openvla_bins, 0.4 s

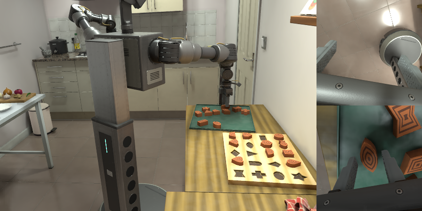R 454 -11 1789, 5 94 33, 17 32 -93, 44. L -334 -344 2020, 5 94 33, 76 18 -62, 110. Base. Camera 1433, -5 -94 -34

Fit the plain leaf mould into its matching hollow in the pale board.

128 134 130 128 128 128 102 128 128 128 128 128 128 255 128 128 128
